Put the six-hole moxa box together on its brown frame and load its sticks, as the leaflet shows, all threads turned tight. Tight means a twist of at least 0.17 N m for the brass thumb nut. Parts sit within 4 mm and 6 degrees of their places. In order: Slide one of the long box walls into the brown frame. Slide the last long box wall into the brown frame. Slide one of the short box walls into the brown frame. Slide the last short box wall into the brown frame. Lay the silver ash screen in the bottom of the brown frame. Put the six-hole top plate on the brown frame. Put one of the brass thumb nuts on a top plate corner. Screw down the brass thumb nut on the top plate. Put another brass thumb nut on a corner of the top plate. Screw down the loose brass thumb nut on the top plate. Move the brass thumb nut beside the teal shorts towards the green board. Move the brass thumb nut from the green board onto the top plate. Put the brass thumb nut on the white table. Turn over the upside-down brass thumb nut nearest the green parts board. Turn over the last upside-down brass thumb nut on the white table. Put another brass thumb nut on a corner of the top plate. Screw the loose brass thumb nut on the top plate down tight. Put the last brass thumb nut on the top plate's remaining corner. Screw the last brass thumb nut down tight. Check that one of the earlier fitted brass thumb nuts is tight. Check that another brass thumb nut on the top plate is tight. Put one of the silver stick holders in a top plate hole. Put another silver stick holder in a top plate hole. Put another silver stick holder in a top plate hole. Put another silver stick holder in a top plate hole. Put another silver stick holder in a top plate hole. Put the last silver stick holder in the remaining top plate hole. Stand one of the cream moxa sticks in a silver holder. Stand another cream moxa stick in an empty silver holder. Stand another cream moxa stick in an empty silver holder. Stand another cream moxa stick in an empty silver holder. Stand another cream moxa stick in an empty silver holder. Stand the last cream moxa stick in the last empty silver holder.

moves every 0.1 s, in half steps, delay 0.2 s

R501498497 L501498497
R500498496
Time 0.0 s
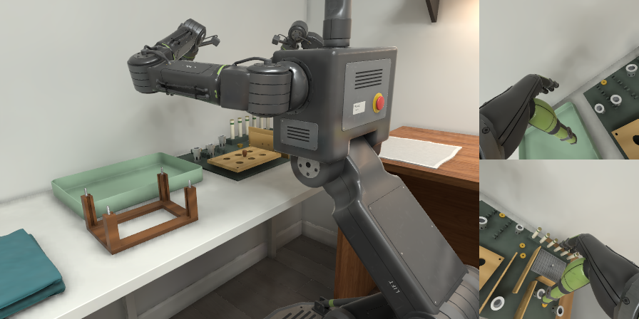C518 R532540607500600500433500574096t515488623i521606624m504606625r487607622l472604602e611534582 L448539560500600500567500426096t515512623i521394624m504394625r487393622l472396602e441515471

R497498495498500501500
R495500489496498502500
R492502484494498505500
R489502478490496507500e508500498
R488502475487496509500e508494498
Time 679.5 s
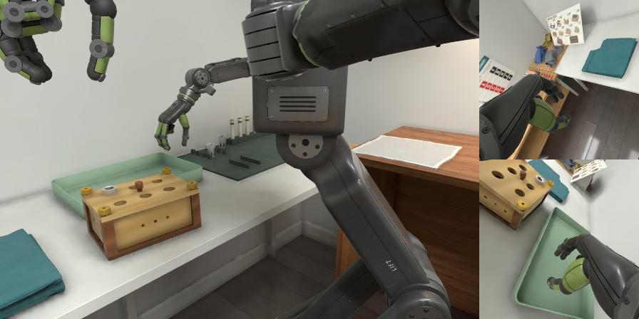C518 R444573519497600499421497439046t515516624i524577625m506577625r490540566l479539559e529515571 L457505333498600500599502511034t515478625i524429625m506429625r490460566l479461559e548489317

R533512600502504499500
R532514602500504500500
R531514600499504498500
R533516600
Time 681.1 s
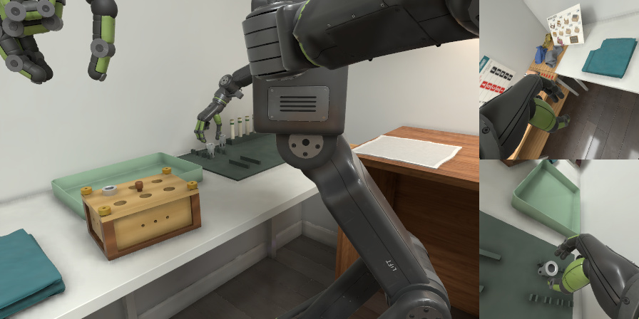C518 R465586582498600500416498446046t515516624i524577625m506577625r490540566l479539559e546507572 L457505333498600500599502511034t515478625i524429625m506429625r490460566l479461559e548489317

R495500498
hold
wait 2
R500510500499502498500
R502520499
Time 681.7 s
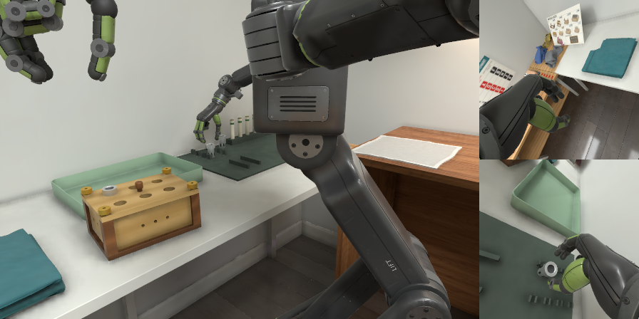C518 R464586582498600500416498446046t515516624i524577625m506577625r490540566l479539559e546507572 L457505333498600500599502511034t515478625i524429625m506429625r490460566l479461559e548489317

R499528498
R499528498
R499518498
hold
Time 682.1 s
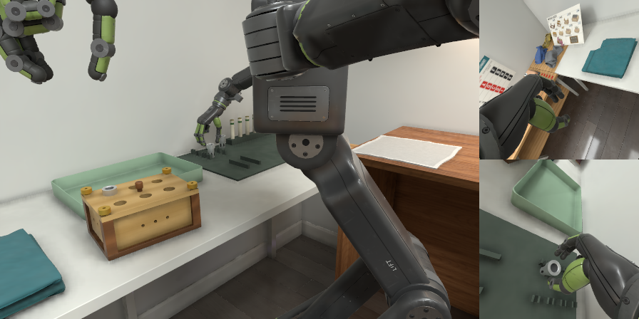C518 R464590582499600500415499447046t515516624i524577625m506577625r490540566l479539559e545509572 L457504333498600500599502511034t515478625i524429625m506429625r490460566l479461559e548489317

hold
Rt500505500i500496500m500495500
hold
Rt500505500i500495500m500495500
Rt500504500i500496500m500495500
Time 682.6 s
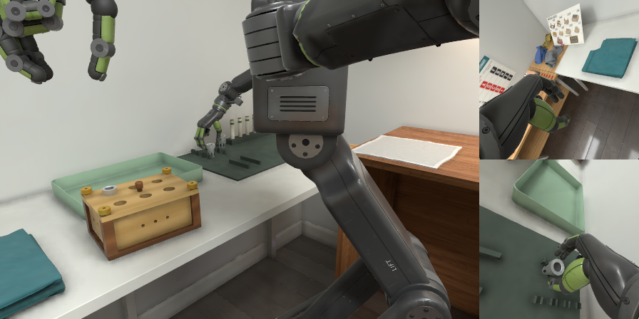C518 R464593582499600500415499447044t515517624i524576625m506576625r490540566l479539559e544510572 L457504333498600500599502511034t515478625i524429625m506429625r490460566l479461559e548489317

Rt500504500i500496500m500495500
Rt500504500i500496500m500495500
Rt500504500i500496500m500495500
Rt500499500i500496501m500499500
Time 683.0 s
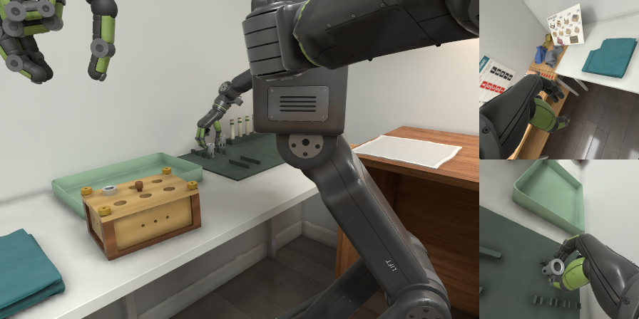C518 R464593582499600500415499447032t515523624i524570625m506569625r490540566l479539559e544510572 L457504333498600500599502511034t515478625i524429625m506429625r490460566l479461559e548489317

Ri500496500
Rt500507499i499499500m500497499
Rt501513497i499499499m500494498r500500498l500500498
Rt501511498m500496499r500500497
